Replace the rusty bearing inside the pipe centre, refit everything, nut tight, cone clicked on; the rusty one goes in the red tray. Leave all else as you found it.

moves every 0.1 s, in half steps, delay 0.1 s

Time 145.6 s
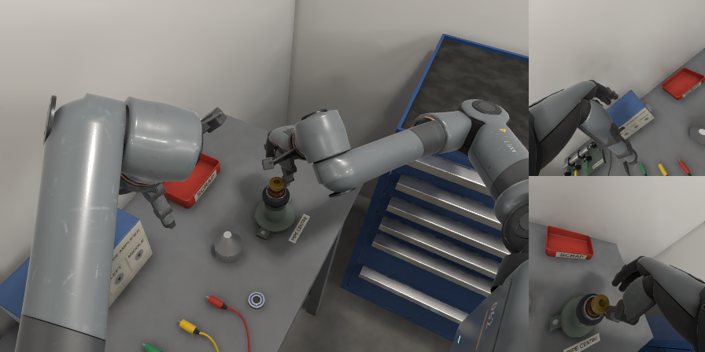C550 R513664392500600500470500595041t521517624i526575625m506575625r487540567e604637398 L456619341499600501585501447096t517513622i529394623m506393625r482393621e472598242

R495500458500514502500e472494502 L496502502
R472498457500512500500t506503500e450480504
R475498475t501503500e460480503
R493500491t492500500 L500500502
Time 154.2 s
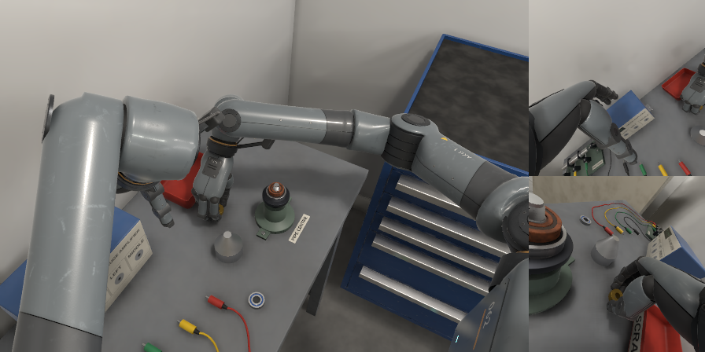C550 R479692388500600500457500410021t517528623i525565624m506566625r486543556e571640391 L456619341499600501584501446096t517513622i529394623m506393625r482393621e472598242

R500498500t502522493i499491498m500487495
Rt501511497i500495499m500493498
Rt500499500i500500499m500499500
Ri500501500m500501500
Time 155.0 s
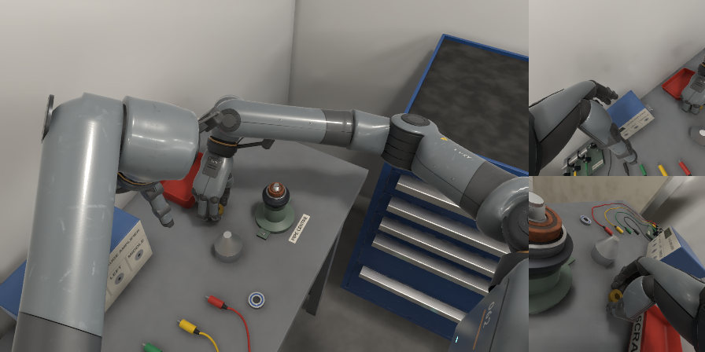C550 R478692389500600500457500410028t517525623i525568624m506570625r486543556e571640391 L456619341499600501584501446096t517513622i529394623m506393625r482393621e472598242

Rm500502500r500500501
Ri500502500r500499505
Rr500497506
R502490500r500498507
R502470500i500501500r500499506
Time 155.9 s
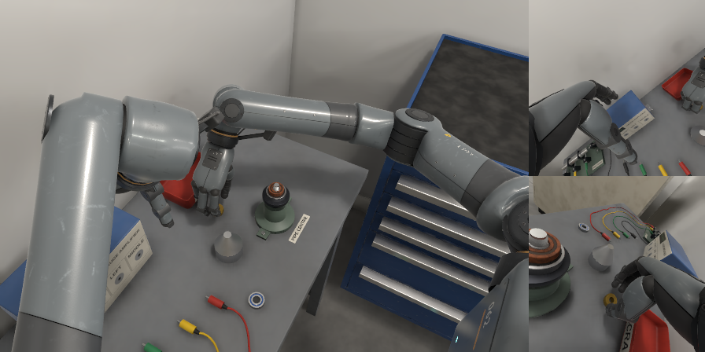C550 R480684388500600500457500410033t516522623i526571624m506572625r487541566e573637393 L456619341499600501584501446096t517513622i529394623m506393625r482393621e472598242

hold
hold
hold
Rt500499501i500502501m500499499
Rt500491502i501510503m500490493
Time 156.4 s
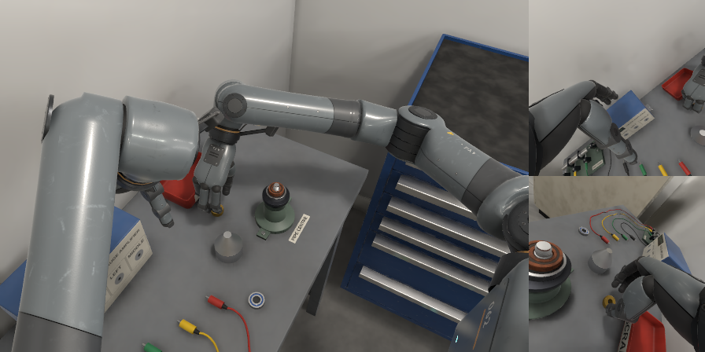C550 R480683388500600500457500410033t516522624i526572624m506571625r487541566e573637393 L456619341499600501584501446096t517513622i529394623m506393625r482393621e472598242

Rt500479501i502522502m500478478
Rt501471499i503527499m500474460
Rt500473497i502524497m500482461
Rm500493475
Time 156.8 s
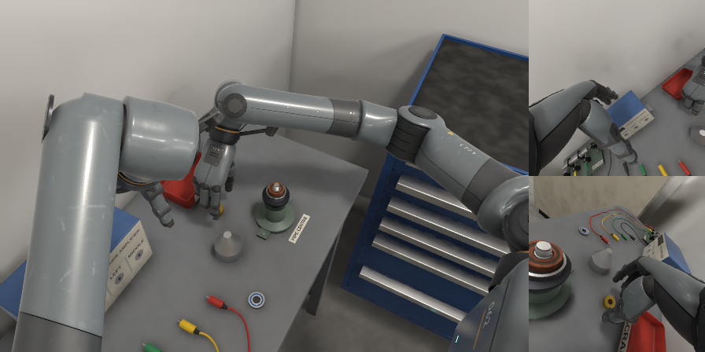C550 R480683388500600500457500410060t517495624i528599625m506544588r487541566e573637393 L456619341499600501584501446096t517513622i529394623m506393625r482393621e472598242

Rt500492498m500499488
hold
Rm500501497
R502488500t500505501i499491501
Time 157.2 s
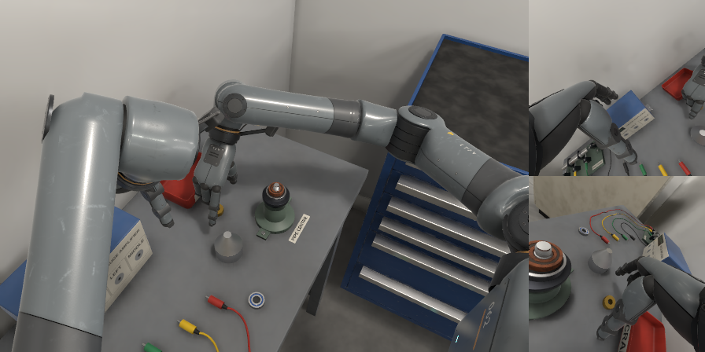C550 R480683388500600500457500410071t517487622i529605624m506544576r487541566e573637393 L456619341499600501584501446096t517513622i529394623m506393625r482393621e472598242

R504470499t500511502i498485501m500500499
R512444498i499486499
R522424497500498500500t500511499i499488493e518464514
R544424498t500511494i499488486
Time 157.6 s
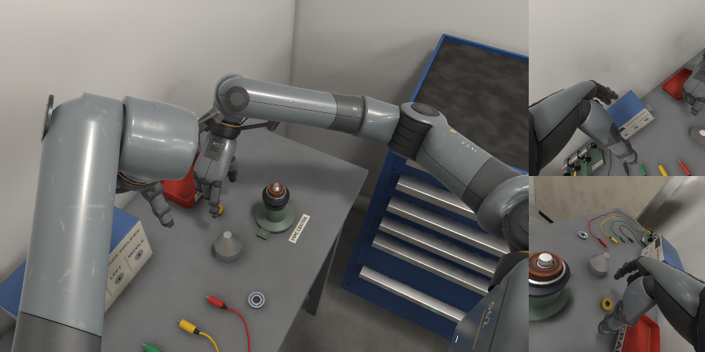C550 R482675388500600500457500410053t517497624i527590624m506544575r487541566e575633395 L456619341499600501584501446096t517513622i529394623m506393625r482393621e472598242

R572448497498496500500t500511490i499489486
R592476494t500513485i499490490
R596494494498496498500t501511488i500497496
R584504495498496498500t501510493i500497499
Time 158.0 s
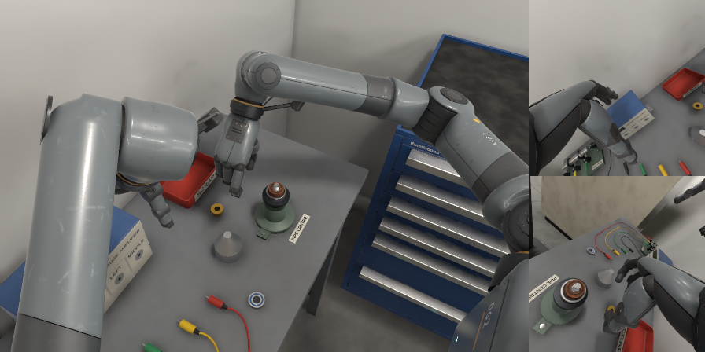C550 R497665387499600500459499409030t517513612i527575609m506544575r487541566e592629399 L456619341499600501584501446096t517513622i529394623m506393625r482393621e472598242

R560506496t500501501i500496499
R536504495t500509499i499486496m500500497r500500498
Rt500501499i500499500m500501500r500500501
Rt501511496i500493498m500500498r500500499
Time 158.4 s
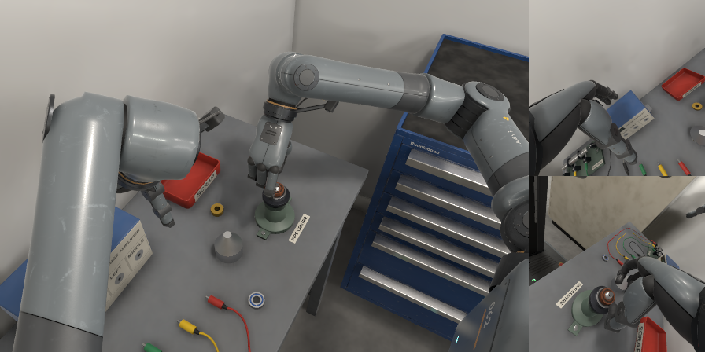C550 R508665386499600499460499408018t517521609i526567607m506544574r487541565e601628400 L456619341499600501584501446096t517513622i529394623m506393625r482393621e472598242

Rt500498499i501506502m500500502r500500502
hold
Rt499495501
hold
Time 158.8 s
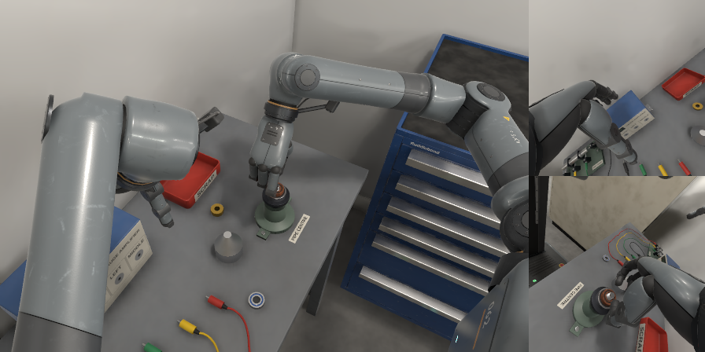C550 R508666386500600499460499408020t518521607i526571608m506544575r487541567e601628400 L456619341499600501584501446096t517513622i529394623m506393625r482393621e472598242

hold
R502514500t500501500i500499500
R502528500t500504499i499496499m500500498r500500498
R502532500t500502500i500498500m500500499r500500499
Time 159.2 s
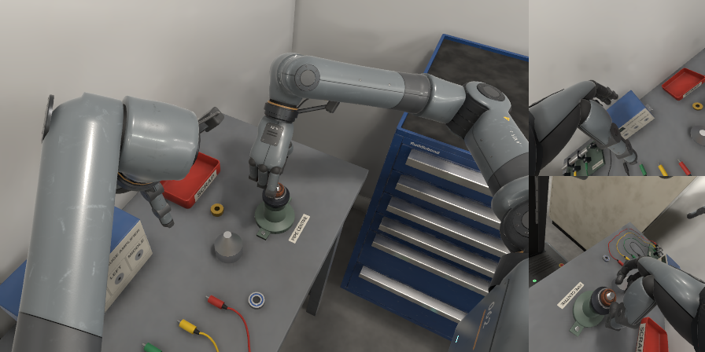C550 R508668386500600499460499408021t517521607i526571608m506544575r487541567e601629400 L456619341499600501584501446096t517513622i529394623m506393625r482393621e472598242

R500526500t500506499i499495499m500500498r500500498
R500516500t500499501i500502501m500500501r500499501
hold
Rt500497501
